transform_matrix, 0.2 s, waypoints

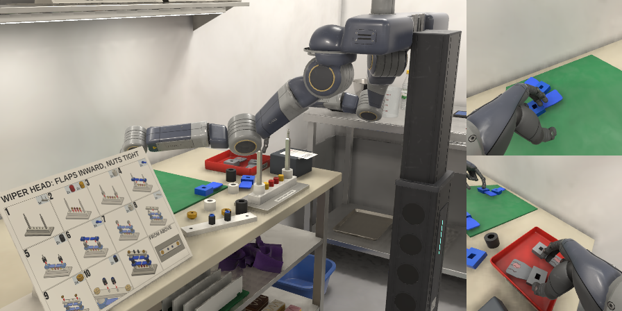R 573 -241 951, -12 35 -93, 95 32 0, 53, tips 15 13 125, 24 80 125, 6 80 126, -10 40 66, -21 38 59. L 684 300 932, 0 -38 -93, -100 -1 0, 54, tips 15 -12 124, 24 -81 126, 6 -81 125, -10 -40 66, -21 -39 59. Base. Camera -488 1476 1509, 54 -80 -28, -83 -56 0
right matrix: -0.294 0.948 -0.120 0.573 0.883 0.317 0.346 -0.241 0.366 -0.004 -0.931 0.951; gripper: 0.053; thumb: 0.015 0.013 0.125; index: 0.024 0.080 0.125; middle: 0.006 0.080 0.126; ring: -0.010 0.040 0.066; little: -0.021 0.038 0.059
left matrix: 0.011 -1.000 0.004 0.684 -0.926 -0.012 -0.377 0.300 0.377 0.000 -0.926 0.932; gripper: 0.054; thumb: 0.015 -0.012 0.124; index: 0.024 -0.081 0.126; middle: 0.006 -0.081 0.125; ring: -0.010 -0.040 0.066; little: -0.021 -0.039 0.059
base: 0.000 0.000 0.000

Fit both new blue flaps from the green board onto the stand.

right matrix: -0.294 0.948 -0.120 0.573 0.883 0.317 0.346 -0.241 0.366 -0.004 -0.930 0.951; thumb: 0.016 0.012 0.125; middle: 0.006 0.081 0.126; little: -0.021 0.039 0.059
left matrix: 0.012 -1.000 0.005 0.684 -0.926 -0.013 -0.377 0.300 0.377 0.000 -0.926 0.932; index: 0.024 -0.082 0.126; little: -0.022 -0.040 0.058
